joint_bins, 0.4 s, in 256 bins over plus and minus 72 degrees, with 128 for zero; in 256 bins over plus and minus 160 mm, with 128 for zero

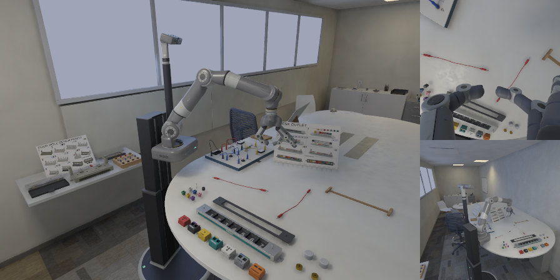R joints -24 31 -28 79 -10 85 -38, 676 52 276, 4 0 -100, 99 15 4, 21, tips 0 -23 158, 30 125 157, 0 21 160, -30 125 157. Torso joints 973. Base. Camera 956 -1270 798, -42 84 -35, 90 44 -2

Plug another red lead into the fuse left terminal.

128 128 128 128 128 128 128 35 128 128 128 128 128 128 128 128 128 128 128 128 128 156 130 141
